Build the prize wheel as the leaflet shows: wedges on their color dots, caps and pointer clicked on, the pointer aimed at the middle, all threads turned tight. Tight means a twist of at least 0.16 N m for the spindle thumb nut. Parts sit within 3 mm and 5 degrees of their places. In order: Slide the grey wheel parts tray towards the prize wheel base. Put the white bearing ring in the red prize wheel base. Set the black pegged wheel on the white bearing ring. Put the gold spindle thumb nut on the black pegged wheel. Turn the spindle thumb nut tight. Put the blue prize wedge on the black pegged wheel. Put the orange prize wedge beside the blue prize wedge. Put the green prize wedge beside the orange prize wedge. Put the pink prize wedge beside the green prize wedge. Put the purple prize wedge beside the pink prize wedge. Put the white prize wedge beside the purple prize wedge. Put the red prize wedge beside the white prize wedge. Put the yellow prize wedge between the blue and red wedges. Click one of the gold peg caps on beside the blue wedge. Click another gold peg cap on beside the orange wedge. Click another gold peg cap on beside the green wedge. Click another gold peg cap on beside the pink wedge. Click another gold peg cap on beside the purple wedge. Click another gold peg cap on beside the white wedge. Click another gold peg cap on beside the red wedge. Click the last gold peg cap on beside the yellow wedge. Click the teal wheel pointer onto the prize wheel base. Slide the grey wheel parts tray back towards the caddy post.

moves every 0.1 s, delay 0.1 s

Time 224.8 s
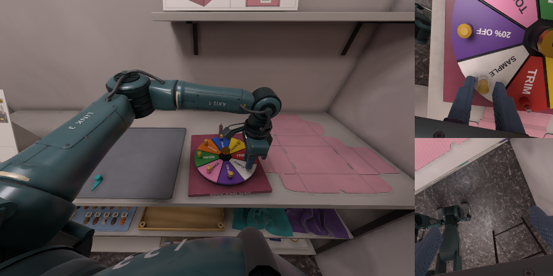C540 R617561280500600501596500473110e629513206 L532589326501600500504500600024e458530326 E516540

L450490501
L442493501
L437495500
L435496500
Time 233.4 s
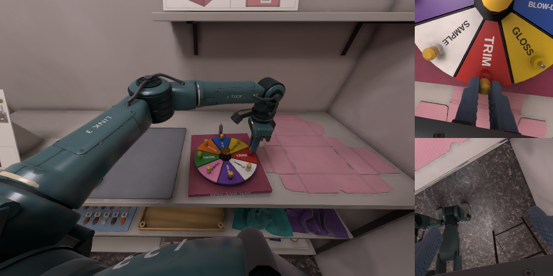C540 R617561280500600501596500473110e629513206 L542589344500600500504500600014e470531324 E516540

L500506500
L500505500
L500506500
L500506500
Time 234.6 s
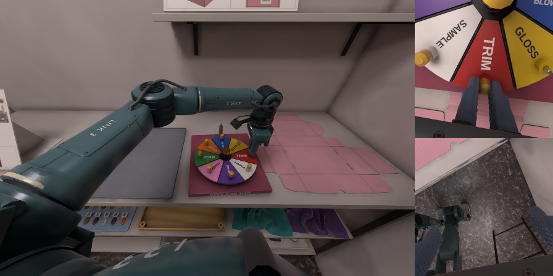C539 R617561280500600501596500473110e629513206 L542595345500600501504499600014e471534324 E516540

L500501501500500500500
hold
hold
hold
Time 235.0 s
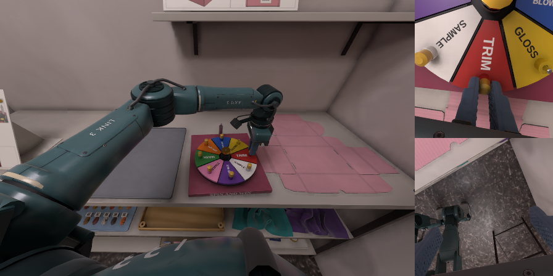C540 R617561280500600501596500473110e629513206 L542594345500600501504499600014e470534324 E516540

hold
hold
L501502500500500500510
hold
hold
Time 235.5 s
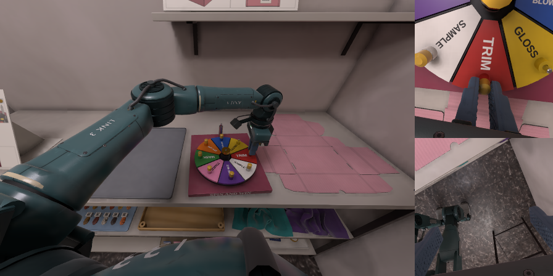C540 R617561280500600501596500473110e629513206 L542594345499600501504499600016e471534324 E516540

hold
L500497500
L500491500
L496486499
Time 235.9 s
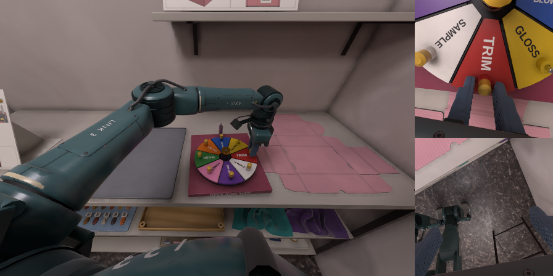C540 R617561280500600501596500473110e629513206 L542595345500600501504499600024e471534324 E516540

L487483498
L474482496
L460485494
L448489493
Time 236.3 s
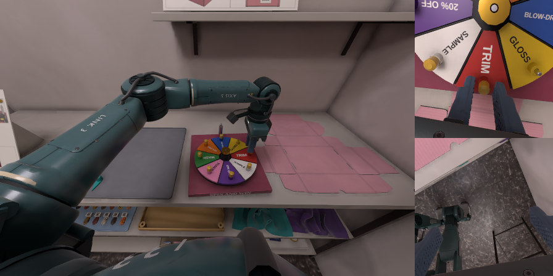C540 R617561280500600501596500473110e629513206 L537588344500600501504499600024e464530325 E516540

L440492492
L435494490
L433495489
L432496490
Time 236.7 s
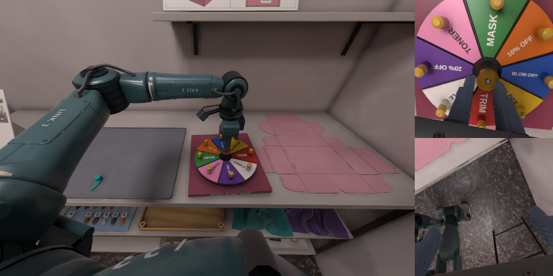C540 R617561280500600501596500473110e629513206 L513584340500600501504499600024e439527327 E516540

L432498490
L432499490e436502474
L433500490e438502468
L432500490
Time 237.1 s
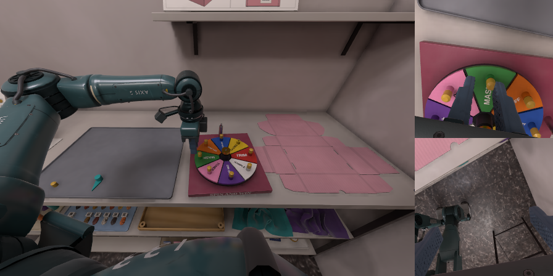C540 R617561280500600501596500473110e629513206 L485583336500600501504499600024e412528319 E516540

L432502490
L432503490
L433504490
L433504490
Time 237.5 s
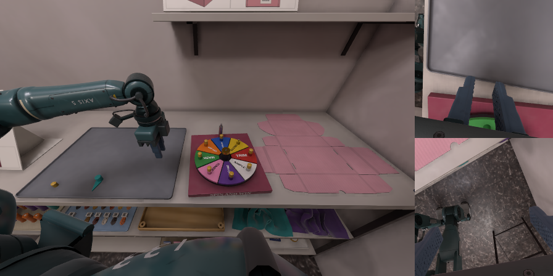C540 R617562280500600501596500473110e629513206 L457583332500600501504499600024e388532301 E516540

L433504490
L433505490
L433506490
L433507490e487514446
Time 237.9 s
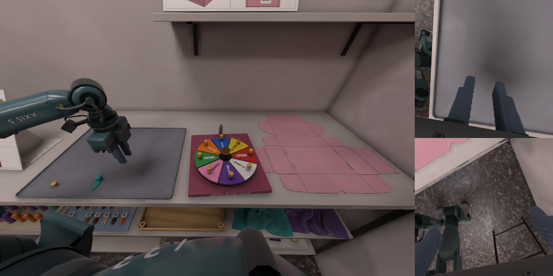C540 R617562280500600501596500473110e629513206 L429585327500600501504499600024e373538277 E516540

L433507491e491513451
L434508491e495512456
L434510490e498508462
L436511490e500506469
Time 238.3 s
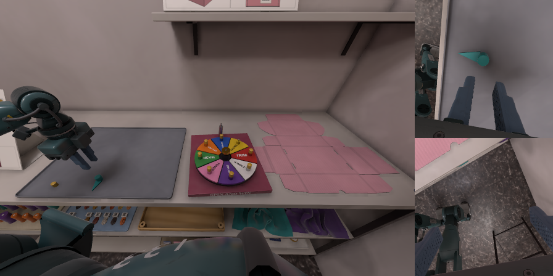C540 R617561280500600501596500473110e629513206 L401588323500600501504499600024e369543255 E516540

L441511492e501505477
L449512493
L459514495
L469514496
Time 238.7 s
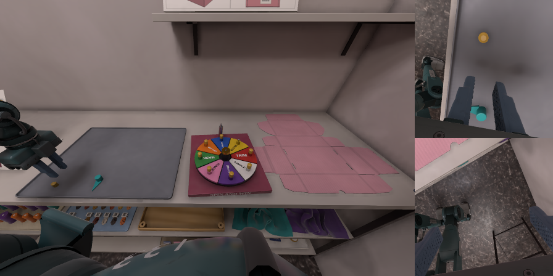C540 R617562280500600501596500473110e629513206 L376593319500600501504499600024e369545245 E516540

L480512497
L490509499
L496505500
L499502500
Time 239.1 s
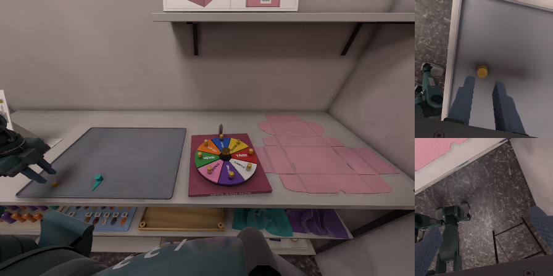C540 R617562280500600501596500473110e629513206 L367598318500600500504500600024e369545243 E516540

hold
hold
L500507500
L500515500
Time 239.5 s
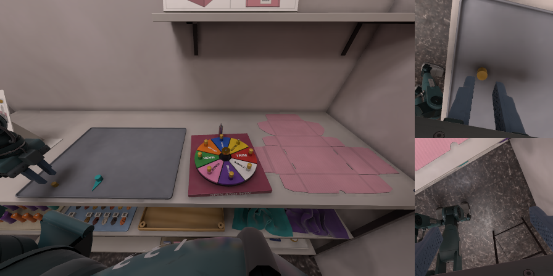C540 R617562280500600501596500473110e629513206 L366599318500600501504499600024e369545243 E516540

L500518500500501500500e500502502
L500517500e500503502
L500514500e500502502
L500511500e500501501
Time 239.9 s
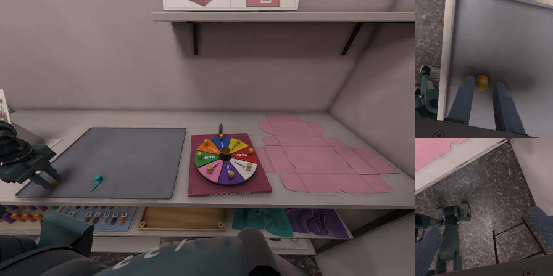C540 R617561280500600501596500473110e629513206 L366606318500600500505500600024e369545243 E516540

hold
L500502500
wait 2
L500500500500500500476
hold
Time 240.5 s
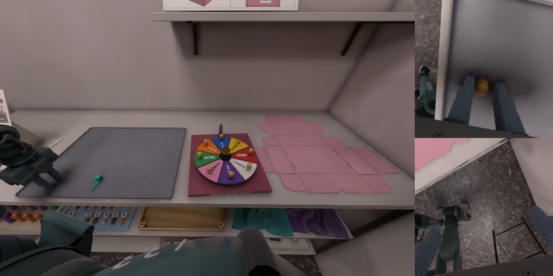C540 R617561280500600501596500473110e629513206 L366608318500600501505499600024e369545243 E516540

hold
hold
hold
hold
L500496500
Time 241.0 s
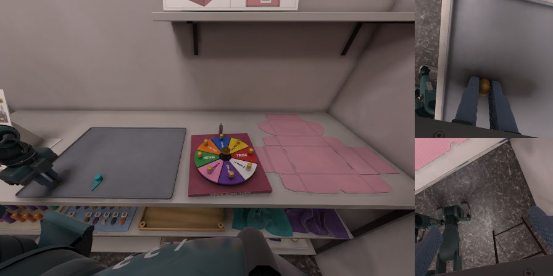C540 R617561280500600501596500473110e629513206 L366608318500600501505499600014e369545243 E516540

L500490500
L504483501
L511478503
L524476506
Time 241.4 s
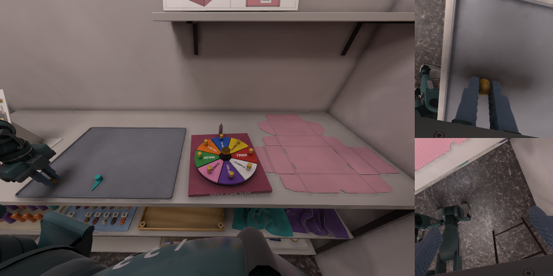C540 R617561280500600501596500473110e629513206 L367603318500600501505499600014e369545243 E516540

L538478510e499499512
L550481513e499500520
L557484515e499496526
L561487516e501494535
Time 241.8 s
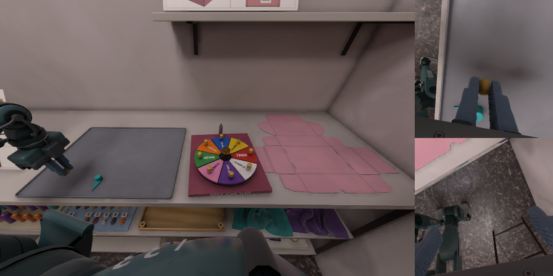C540 R617561280500600501596500473110e629513206 L384594323499600501505499600014e369544248 E516540

L563489516e502492539
L563490516e505491543
L564492516
L564493516
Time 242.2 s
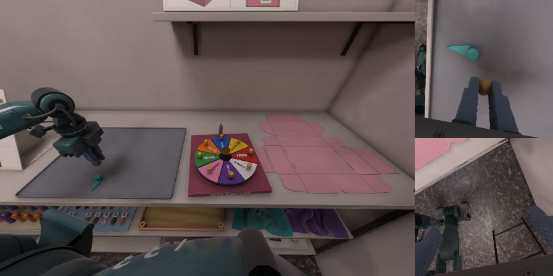C540 R617561280500600501596500473110e629513206 L410590329499600501505499600014e370541264 E516540

L564494516
L563494517
L563495517
L564497516e537486553
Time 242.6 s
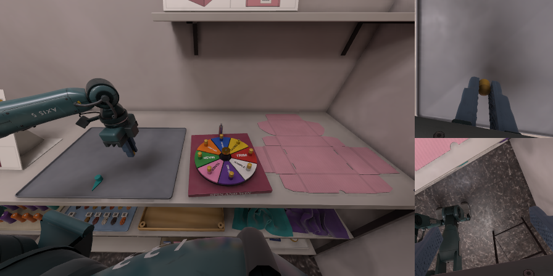C540 R617561280500600501596500473110e629513206 L437587336499600500505500600014e378536286 E516540

L564497516e542484550
L563497517
L563498517
L564499516
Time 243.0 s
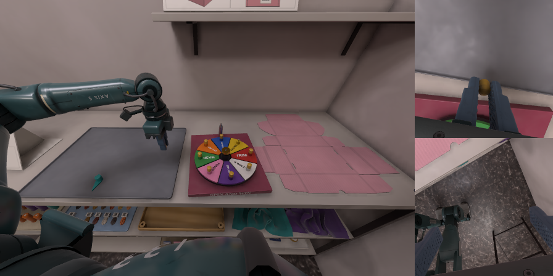C540 R617561280500600501596500473110e629513206 L464586343499600500505500600014e395530308 E516540

L564499516
L564499517
L564500517
L564501517
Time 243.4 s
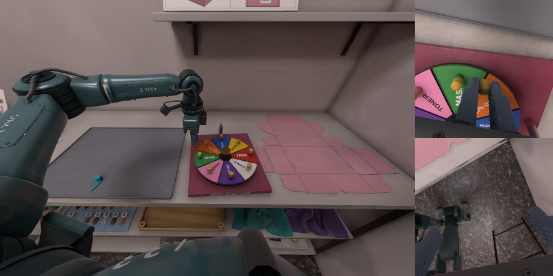C540 R617561280500600501596500473110e629513206 L491585350499600500505500600014e418528322 E516540

L563502517e563499511
L560502516
L555503515
L547504513
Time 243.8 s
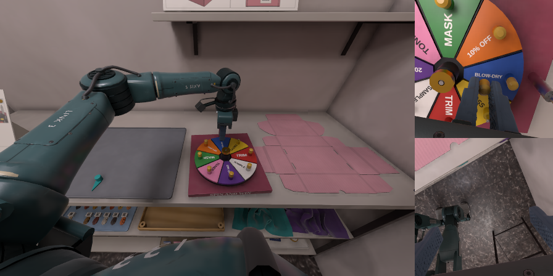C540 R617561280500600501596500473110e629513206 L517586357499600500505500600014e445529327 E516540

L538505511
L528505509
L519505506
L510504504
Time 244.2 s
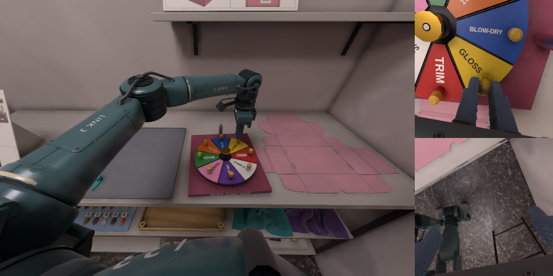C540 R617561280500600501596500473110e629513206 L532588361499600501505499600014e465531325 E516540

hold
L500500501
hold
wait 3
L499502501
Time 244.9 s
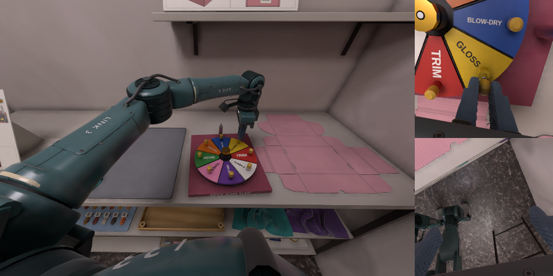C540 R617561280500600501596500473110e629513206 L534589361500600501505499600014e469532324 E516540

L498503502
L498505502
L499506501
L500506500
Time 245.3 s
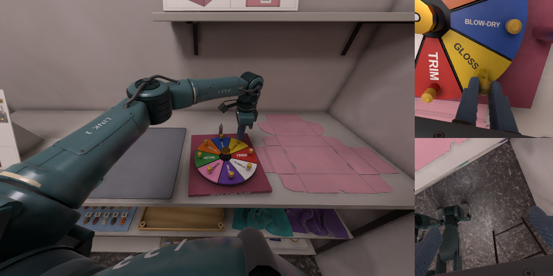C540 R617561280500600501596500473110e629513206 L533591362500600501505499600014e468533324 E516540

L500506500
L500507499
L500509499500500500500
L500511499
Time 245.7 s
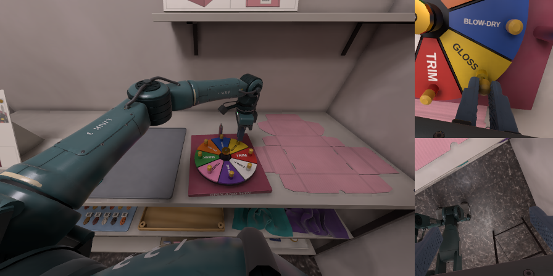C540 R617561280500600501596500473110e629513206 L533592362500600502505498600014e468533325 E516540

L499514500
L499516500
L500501501500500500500
hold
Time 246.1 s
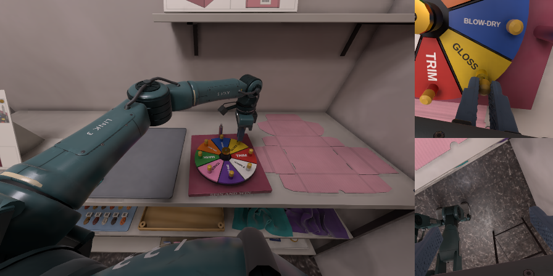C539 R617561280500600501596500473110e629513206 L534592363501600502505498600014e468534325 E516540

hold
hold
hold
hold
L500502497499500501500
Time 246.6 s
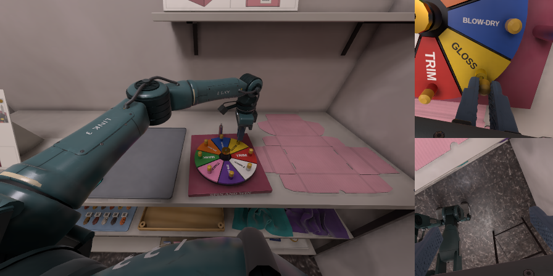C540 R617561280500600501596500473110e629513206 L534591362501600502505498600014e468533325 E516540

L501502496
hold
hold
hold
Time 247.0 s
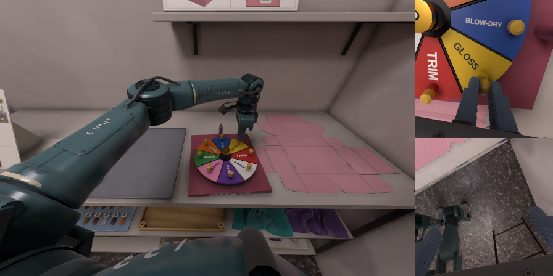C540 R617561280500600501596500473110e629513206 L534591362500600502505498600014e468533324 E516540

L500502500
L500504501
L499504501
L499504500
L499504499
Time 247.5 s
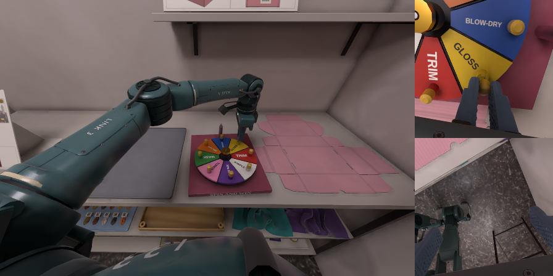C540 R617561280500600501596500473110e629513206 L534592362500600501505499600014e468533324 E516540

L499504498
L500504497
L502504498
L502504499
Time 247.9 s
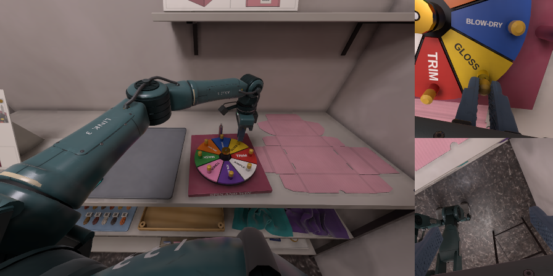C540 R617561280500600501596500473110e629513206 L534592361500600502505498600014e468533325 E516540

L502504502
L501503503
L500503503
hold
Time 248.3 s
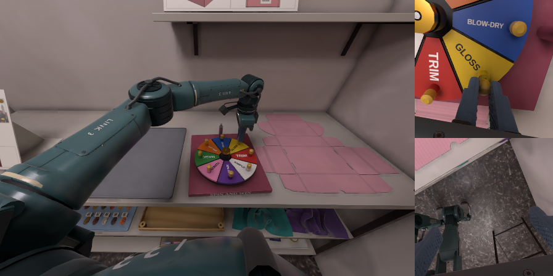C539 R617561280500600501596500473110e629513206 L534592361499600501505499600014e469534324 E516540

L500503501
L501505501
L501507501
L501509501
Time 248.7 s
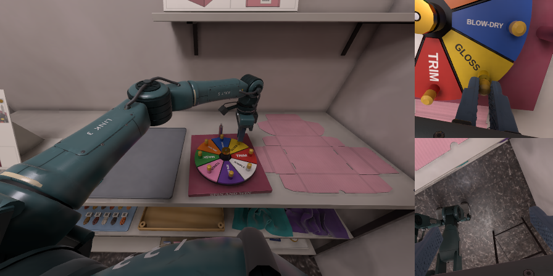C539 R617561280500600501596500473110e629513206 L534592361500600501505499600014e468533325 E516540

hold
hold
hold
L500500500500500500500
hold
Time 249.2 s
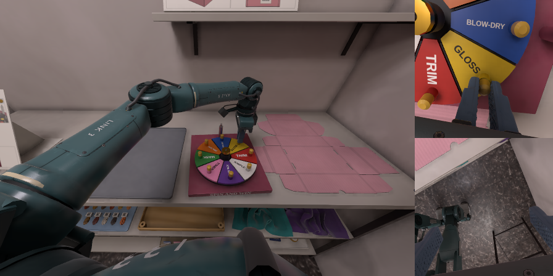C540 R617561280500600501596500473110e629513206 L534594361499600501505499600014e468534324 E516540

hold
hold
L500501500500500500510
hold
hold
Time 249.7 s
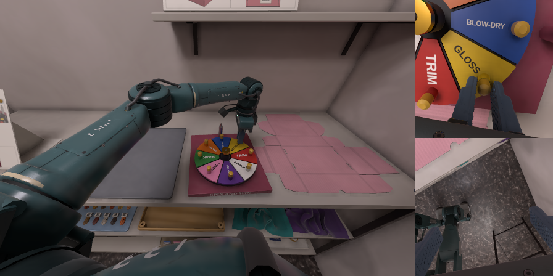C540 R617561280500600501596500473110e629513206 L534594361500600501505499600023e468534324 E516540

hold
L500498501
L501494501
L501490501
L500490501
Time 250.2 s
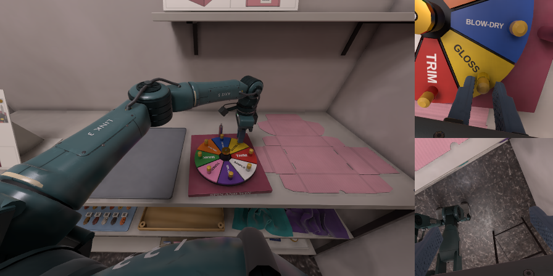C540 R617561280500600501596500473110e629513206 L534592361499600501505499600024e468534324 E516540

L499492501
hold
hold
hold
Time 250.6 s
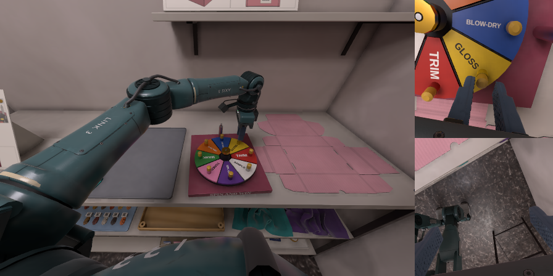C540 R617561280500600501596500473110e629513206 L533590362500600501505499600024e468532324 E516540

L500500500500500500476
hold
hold
hold
hold
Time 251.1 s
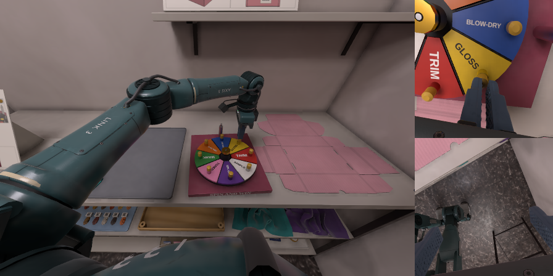C540 R617561280500600501596500473110e629513206 L533590362500600501505499600003e468532324 E516540

hold
hold
L500501500
L500502500
L500504500
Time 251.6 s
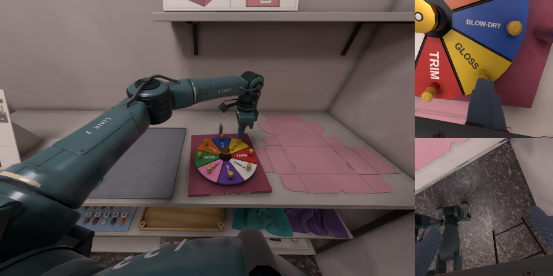C540 R617561280500600501596500473110e629513206 L533590362500600501505499600000e468532324 E516540

L500506500
L499507500
L499508500
L499511500
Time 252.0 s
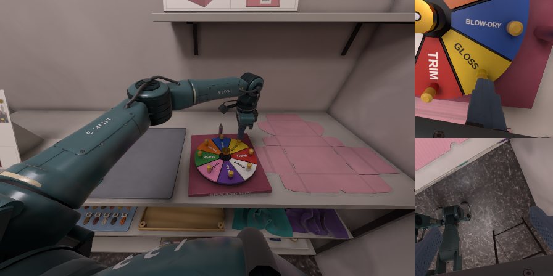C540 R617561280500600501596500473110e629513206 L534591362500600501505499600000e468533324 E516540

L499513500
L499515500
L499518500
L499520500
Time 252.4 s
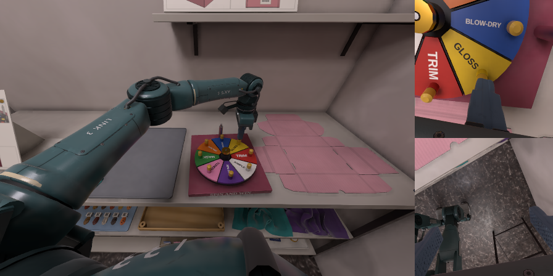C539 R617561280500600501596500473110e629513206 L534591362500600502505498600000e468533325 E516540

L499521500
L500502501499500500500
hold
hold
